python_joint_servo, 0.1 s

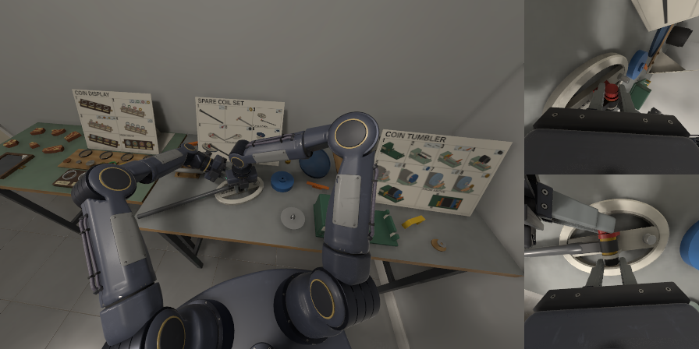R joints 0 46 33 96 -51 56 54, 490 -32 54, 13 8 -99, 7 -99 -7, 29. L joints 5 63 18 64 19 69 -6, 557 -16 51, -25 -78 -58, 5 -61 79, 24. Torso joints 489. Base. Camera 49 -18 650, 64 -15 -76, -23 -97 0
right.servo_j([-0.007, 0.794, 0.577, 1.676, -0.888, 0.973, 0.943])
right.gripper.move(0.029)
left.servo_j([0.084, 1.103, 0.306, 1.112, 0.335, 1.197, -0.100])
left.gripper.move(0.024)
torso.move(0.489)
base.move(0.000, 0.000, 0.000)

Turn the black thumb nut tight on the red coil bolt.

right.servo_j([-0.041, 0.836, 0.552, 1.668, -0.909, 0.948, 0.979])
left.servo_j([0.085, 1.103, 0.305, 1.110, 0.333, 1.200, -0.101])
left.gripper.move(0.000)
